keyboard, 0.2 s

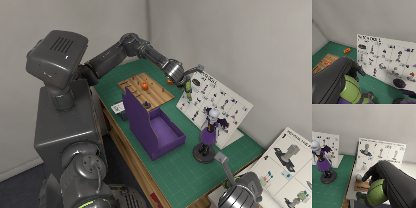R 232 610 304, -15 87 46, 94 -1 33, 17, tips 15 24 124, 16 69 126, 6 43 75, -10 40 66, -21 39 60. L 160 632 758, 34 94 -11, -14 -7 -99, 29, tips 15 -15 124, 15 -74 125, 6 -43 74, -10 -40 66, -22 -39 60. Base. Camera 954, -1 68 74, 100 1 0

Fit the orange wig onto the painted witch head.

R> x1 L> a23 f14 w37 x8 thumb 0 -1 0 index 0 4 0
